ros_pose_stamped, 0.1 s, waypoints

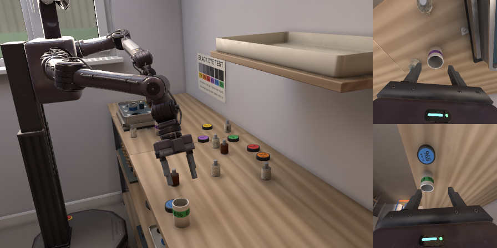R 429 -773 122, 8 -48 -88, 98 19 -1, 68. L 486 -90 104, 15 -7 -99, 44 90 0, 68. Base. Camera 246 -1588 587, 23 91 -33, 96 -26 -6
right_pose: {position: {x: 0.4287, y: -0.7734, z: 0.1219}, orientation: {x: 0.617, y: 0.746, z: -0.162, w: 0.190}}
right_gripper: {position: 0.0676}
left_pose: {position: {x: 0.4856, y: -0.0898, z: 0.1042}, orientation: {x: 0.223, y: 0.971, z: -0.018, w: 0.083}}
left_gripper: {position: 0.0683}
base: {forward: 0.0000, left: 0.0000, turn_left: 0.000}

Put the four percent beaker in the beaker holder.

right_pose: {position: {x: 0.4090, y: -0.8231, z: 0.1056}, orientation: {x: 0.659, y: 0.706, z: -0.177, w: 0.188}}
left_pose: {position: {x: 0.4862, y: -0.0891, z: 0.1042}, orientation: {x: 0.223, y: 0.971, z: -0.018, w: 0.082}}
base: {forward: 0.0001, left: 0.0001, turn_left: 0.000}
